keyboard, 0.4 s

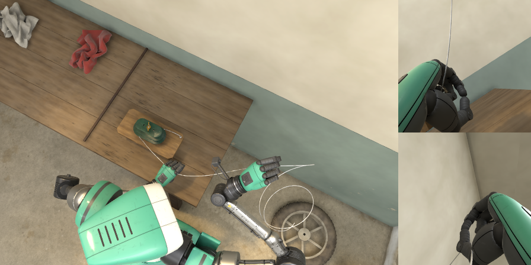R 280 1104 319, 93 4 38, 4 -100 1, 0, tips 17 40 106, 19 50 107, 6 45 63, -10 43 56, -22 42 51. L -25 1707 456, 63 50 59, -37 87 -34, 0, tips 18 -39 106, 19 -55 108, 6 -43 74, -9 -40 66, -21 -39 60. Base. Camera 1776, 3 94 34, 100 -3 0

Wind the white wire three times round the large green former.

R> d1 f8 w8 L> d33 f5 s8 k1 e1 j1 ring -1 0 0
